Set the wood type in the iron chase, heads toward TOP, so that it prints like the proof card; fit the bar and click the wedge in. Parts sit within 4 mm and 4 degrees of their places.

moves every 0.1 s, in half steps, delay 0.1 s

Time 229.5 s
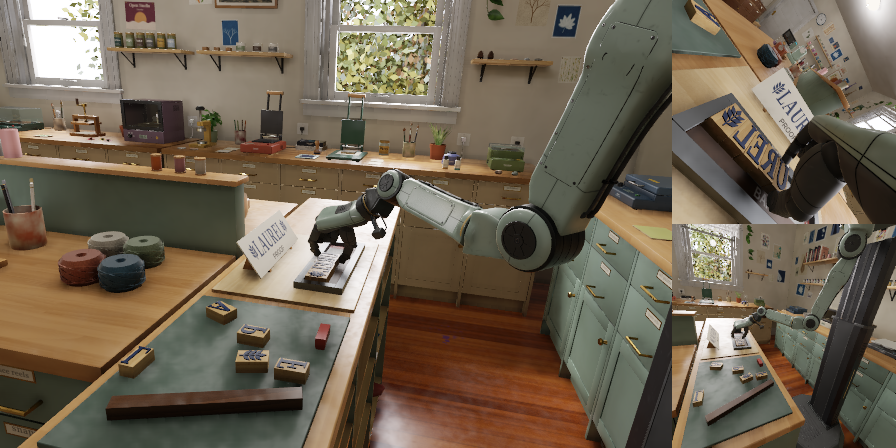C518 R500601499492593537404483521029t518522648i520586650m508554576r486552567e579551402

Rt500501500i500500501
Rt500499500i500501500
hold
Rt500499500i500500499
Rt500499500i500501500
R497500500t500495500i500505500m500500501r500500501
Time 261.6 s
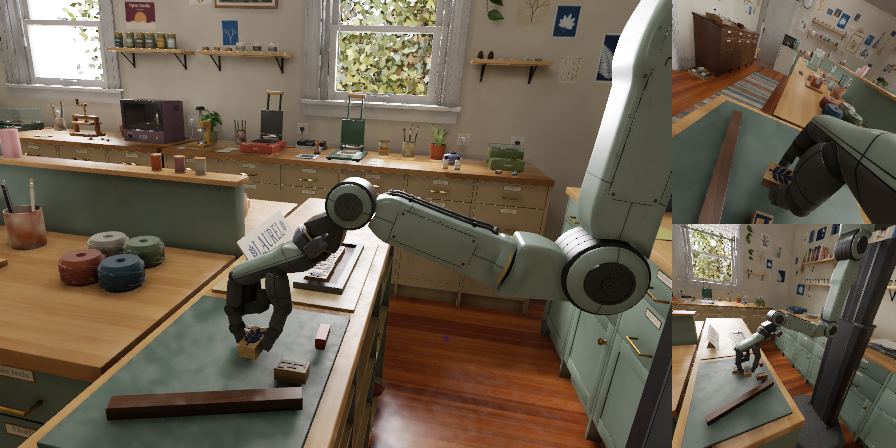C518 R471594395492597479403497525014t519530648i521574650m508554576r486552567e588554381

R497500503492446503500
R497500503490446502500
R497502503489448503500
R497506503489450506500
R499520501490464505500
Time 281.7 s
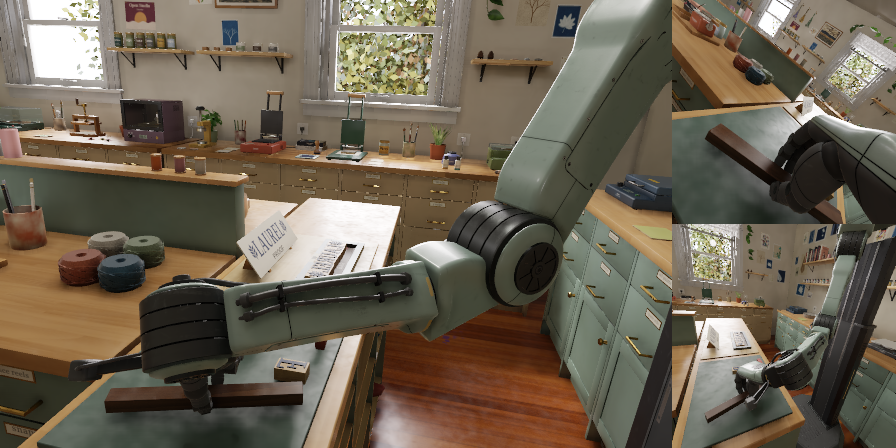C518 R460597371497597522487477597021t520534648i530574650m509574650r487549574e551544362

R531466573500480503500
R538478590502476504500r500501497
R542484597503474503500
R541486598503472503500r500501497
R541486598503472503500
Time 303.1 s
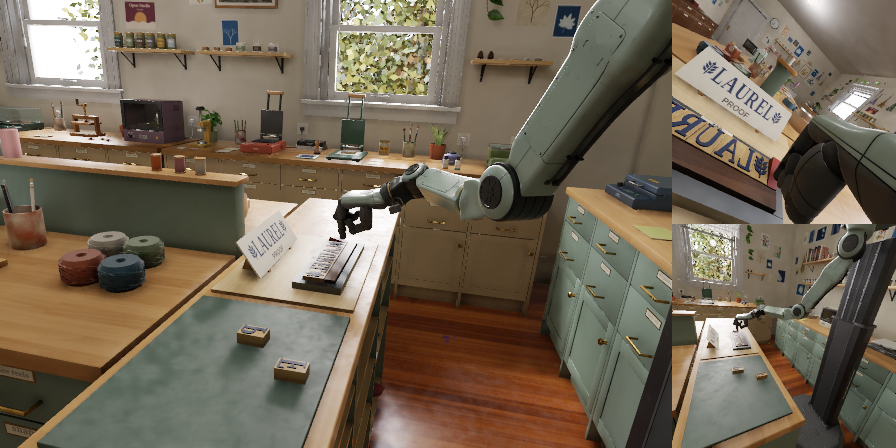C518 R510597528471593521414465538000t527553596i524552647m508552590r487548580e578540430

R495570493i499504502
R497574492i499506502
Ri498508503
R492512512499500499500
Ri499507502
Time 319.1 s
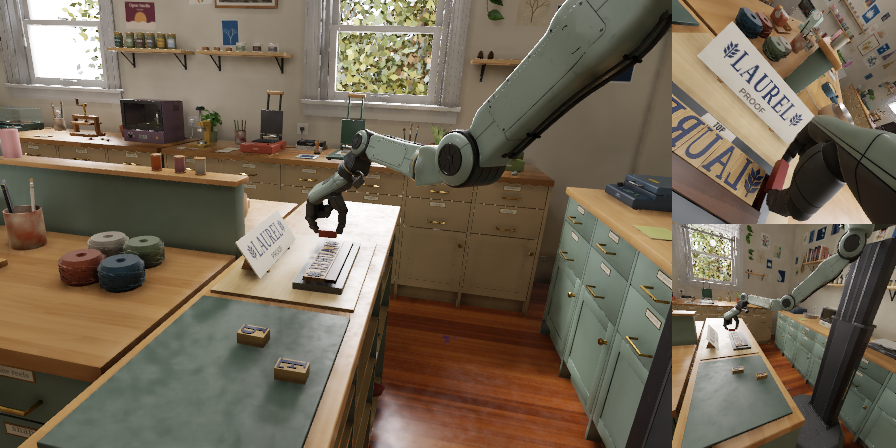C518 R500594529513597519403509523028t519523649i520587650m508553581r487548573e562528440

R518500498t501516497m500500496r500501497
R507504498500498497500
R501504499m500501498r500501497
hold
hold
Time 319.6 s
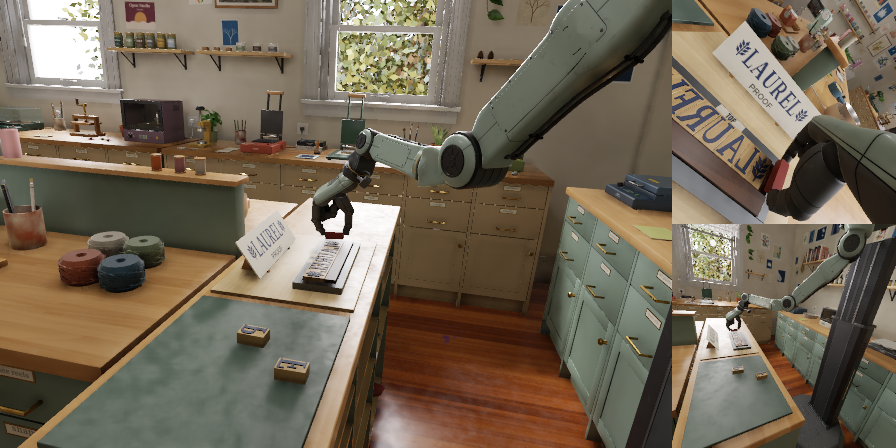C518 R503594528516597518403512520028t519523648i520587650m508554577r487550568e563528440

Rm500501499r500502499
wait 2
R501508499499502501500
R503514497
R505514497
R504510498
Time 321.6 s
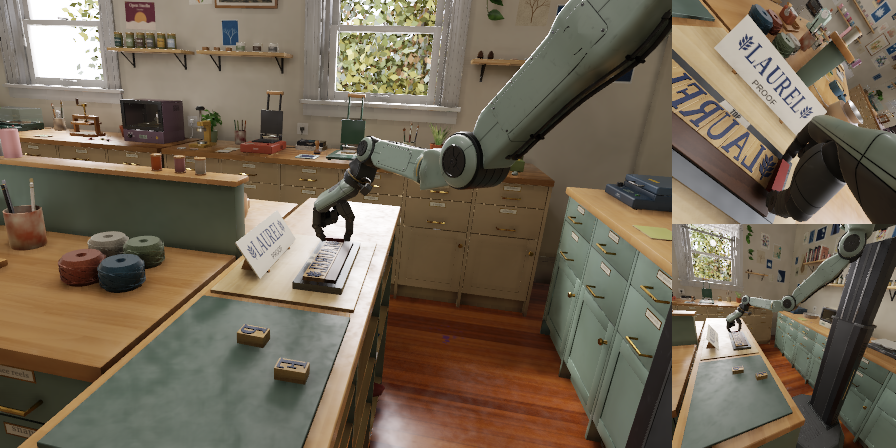C518 R503598528515597518403511521031t519521649i519588650m508554576r487552567e563529440

R499502499t500496500i500507500m500500501r500500501
R497496500t500495500i500509500m500499506r500498505
R500484500500502503500t500497500m500500507r500499506
R501472501500502508500m500500507r500499506
R506474500500504518500t500501500i500499500m500500506r500499506
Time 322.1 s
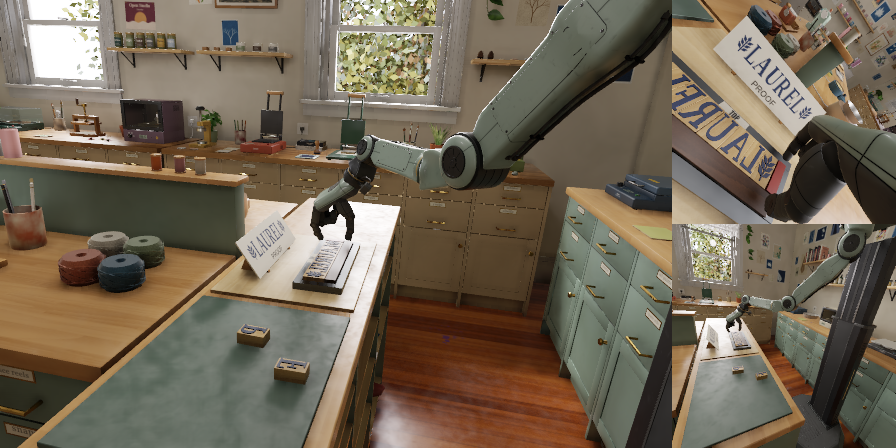C518 R503596528513598518403509522039t519517649i519597650m508554582r487551573e564530439

R510482501500506530500i500498500m500499505r500498505
R513490501499508534500m500499504r500499504
R511492502499508534500r500499502
R510494504499508534500
R510494501498508533500m500500501
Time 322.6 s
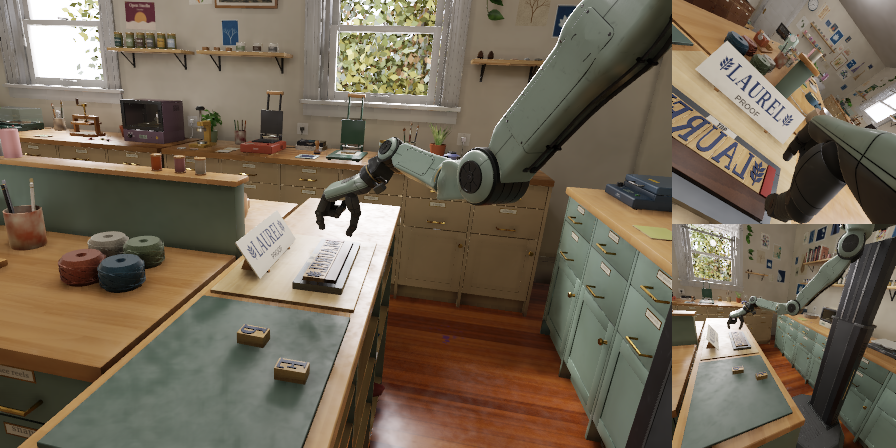C518 R504592528487598517406483528037t519518649i519595650m508553589r487548579e573536434

R507494501499506526500
R507498501500504518500
R504498501499502510500
hold
hold
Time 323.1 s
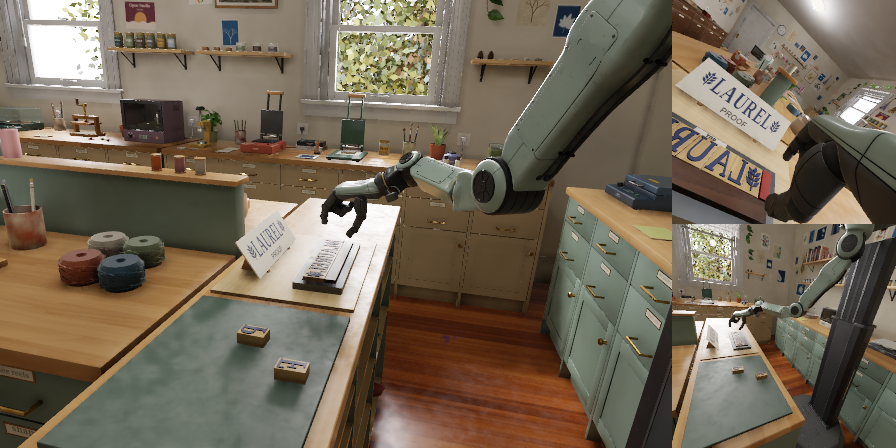C518 R505591529470594517411466532037t519518649i519595650m508553590r487548579e577538432

R499502499500500500500
Rt501500500
R500500500t518507501i501512499m500500506r500500502
Rt550533492i504536494m498513538r500499519
Rt562560473i509559480m497564559r496530556
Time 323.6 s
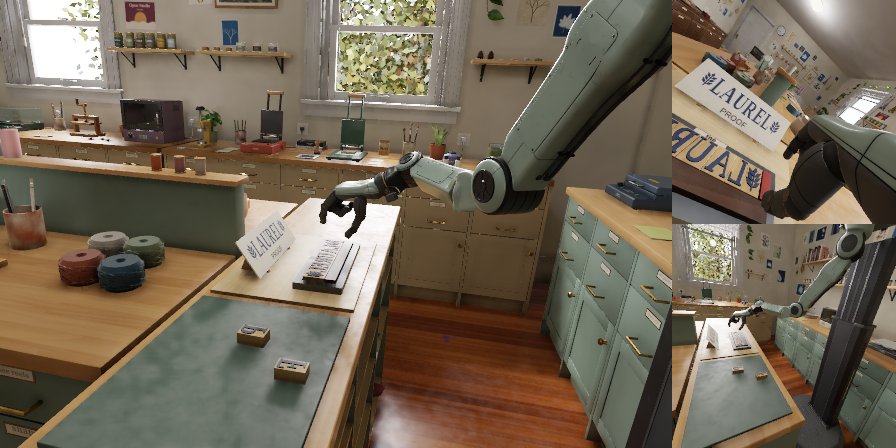C518 R505591529470594517411466532035t544528649i520612649m507553605r487547586e576538432

Rt542577454i511555472m498616531r492591554
Rt494576448i510532479m500611488r492615516
Rt481548466i506513489r495589477
Rt488517488i503506494m501513490r499529484
Rt500497503i497491508m500490509r500505496
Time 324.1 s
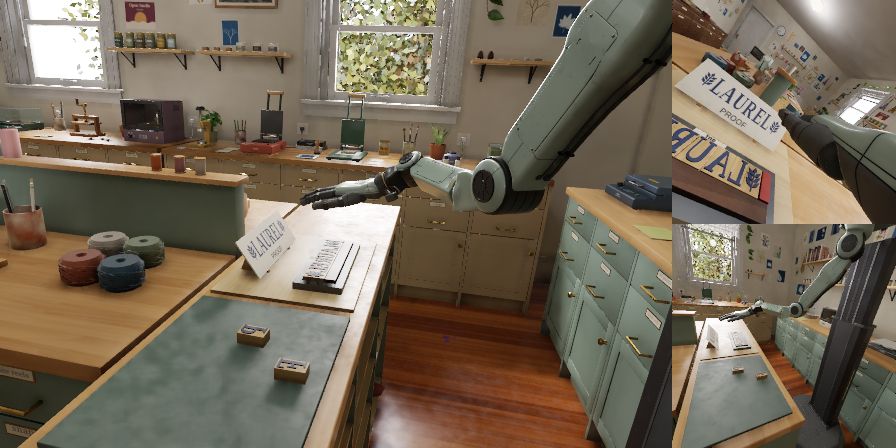C518 R505591529470594517411466532033t572622590i534668620m506680625r477668622e576538432

Rt498482512i490456529m499442525r502471518
Rt487467514i489417532m500393500r505419515
Rt472454507i495412516m502398459r508391473
Rt463453494i500438500m503441445r507421442
Rt473467492i501472495m502483466r504470447
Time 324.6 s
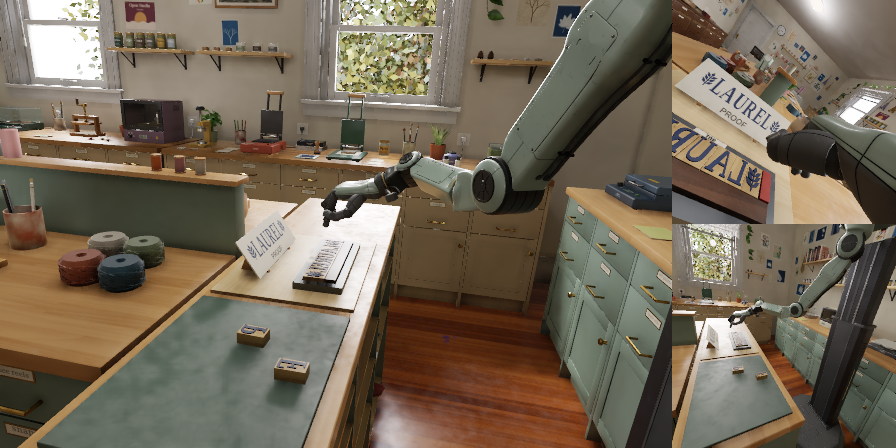C518 R505591529471594517411466532000t544573604i523569652m507556605r486552605e576538432

Rt486483495
Ri501494498m500500493r500500492
R499502499t498498499i500495499
R499518499t498498499i500498500m500500497
R499534499501502501500t498498499i500497499
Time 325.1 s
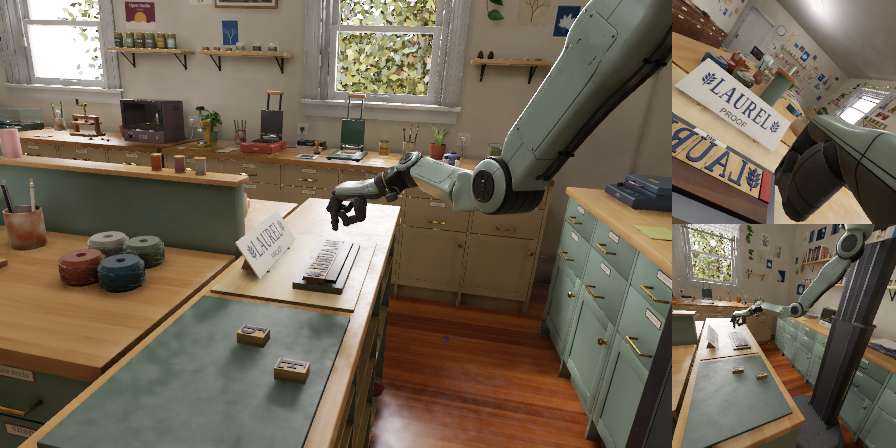C518 R505592528470594517411466532000t529554598i523559649m507553590r487548580e576538433

R500534500t498499498i500499500
R501526499
R500522500
R500524500
R501534499
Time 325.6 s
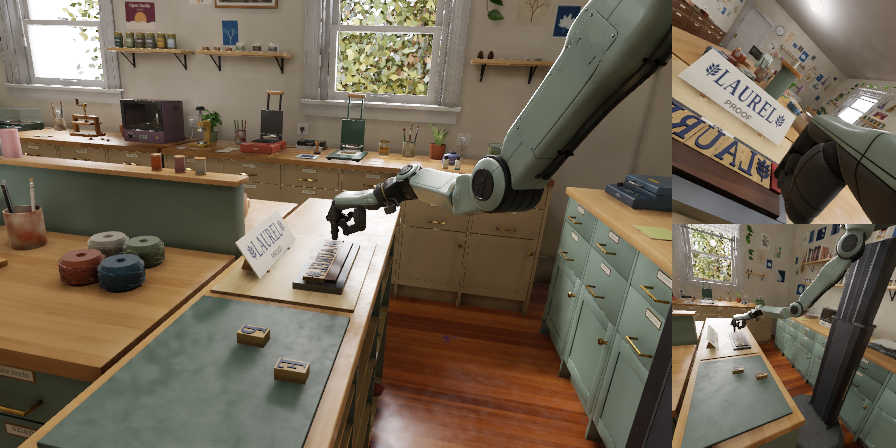C518 R505598529469593518412465532000t527553596i523557649m508553590r487548580e576537433

R500544497
R499554499
R500562497
R500564497
hold
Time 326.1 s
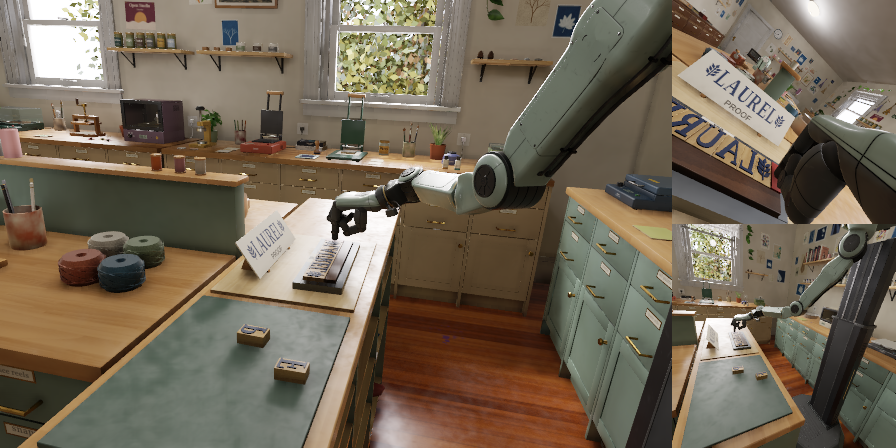C518 R505598529467592519413462532000t527553596i523558649m508553590r487548580e576536435

hold
R497542497
R497518497i500499500
R496488499
R499454499i501497499
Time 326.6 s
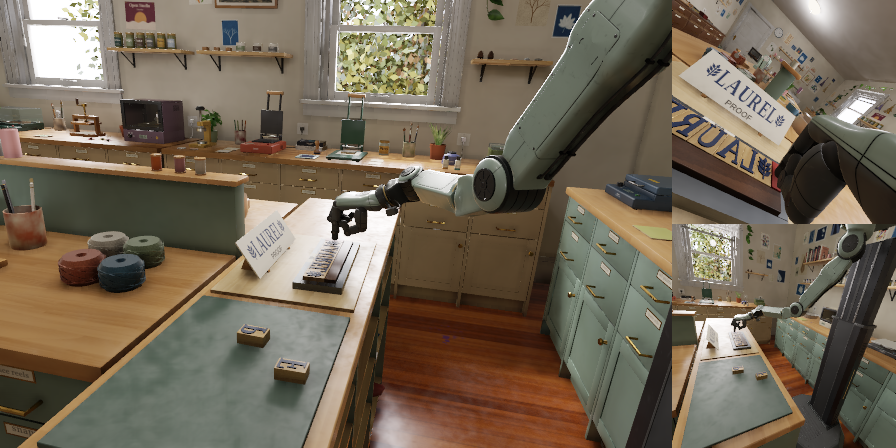C518 R505598528469593518412465533000t527553596i523558649m508553590r487548580e577538432

R507414495i500499500
R516398491
R517410493i500501500
R513430498
R506458500
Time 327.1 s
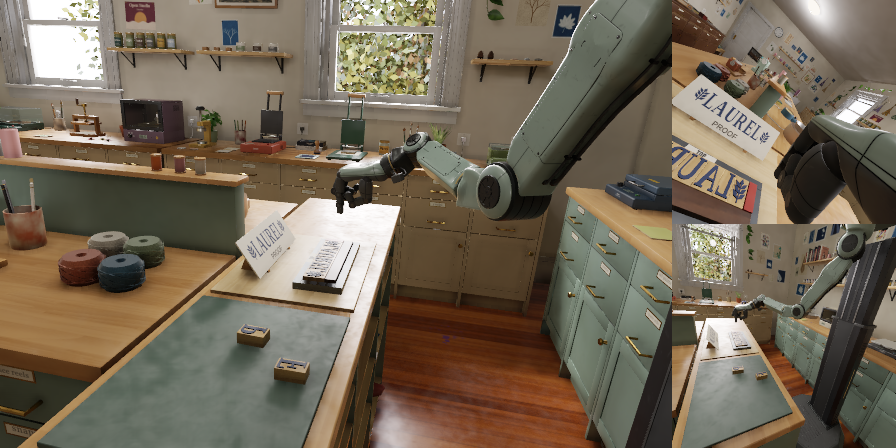C518 R508575527470594518412466533000t527553596i523557649m508553590r487548580e578540430

R503480500
R501492499
hold
hold
hold
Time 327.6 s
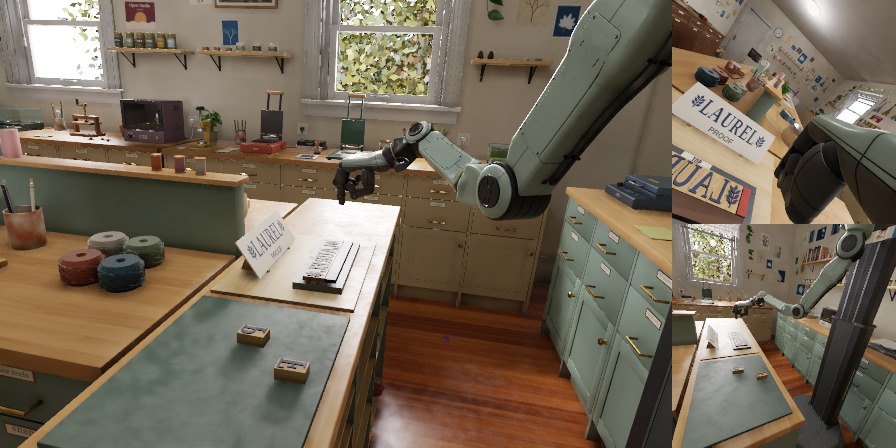C518 R508572527470594518412466533000t527553596i523558649m508553590r487548580e578540430

hold
hold
Rt500500503i499503502m500500501
Rt499499518i498520505m500501513r500499506
Rt496480544i500538505m498514538r499503531
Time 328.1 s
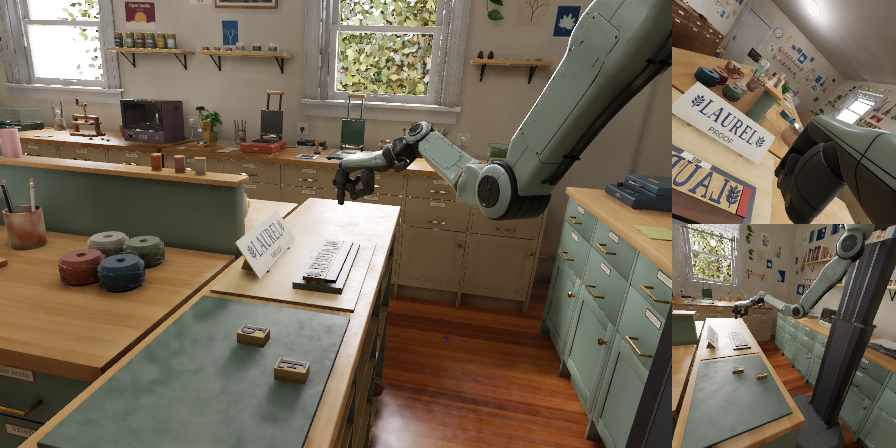C518 R508572527470594518412466533000t527553603i522565651m508552594r487548582e578540430

Rt493447547i502549501m497548554r497527556
Rt494441529i505541497m498562543r496569555
Rt497457506i505528495m500549517r498566530
Rt499482497m501526501r500546505
Rt499493498i501506498m500513499r501519498
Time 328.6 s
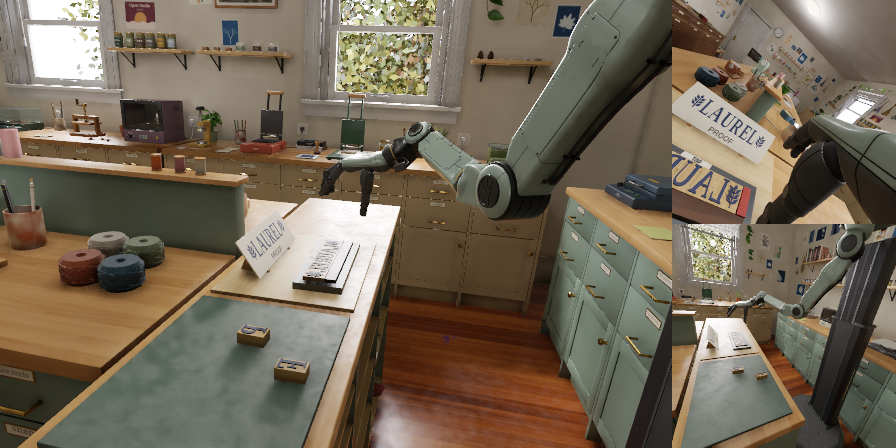C518 R508572527470594518412466533112t520490648i527623650m505618650r483618647e578540430

hold
hold
Rm500501500
hold
hold
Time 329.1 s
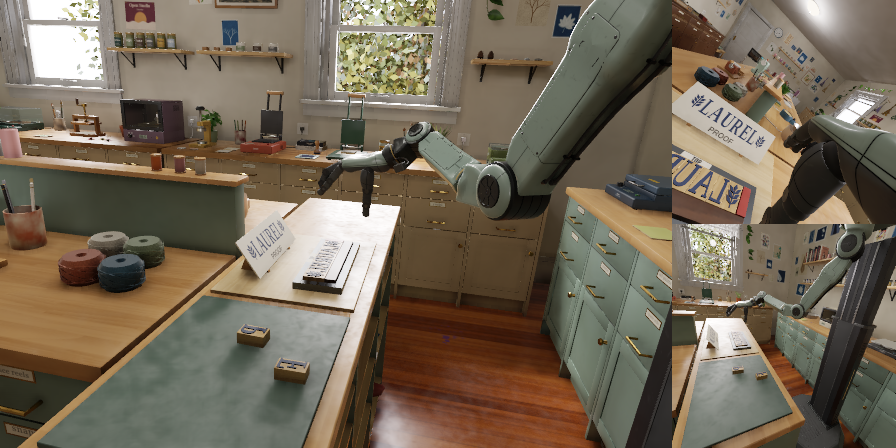C518 R508572527470594518412466533115t519487647i527622650m505625650r484626646e578540430

hold
hold
hold
hold
hold
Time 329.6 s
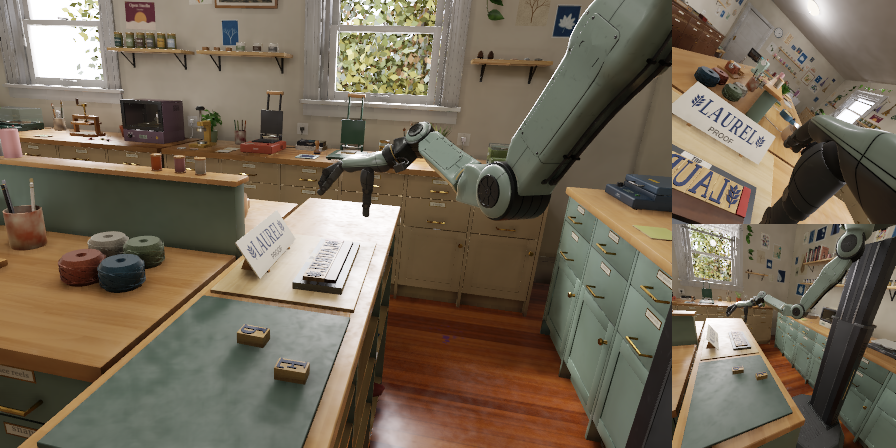C518 R508572527470594518412466533115t519487647i527622650m505625650r484626646e578540430

done
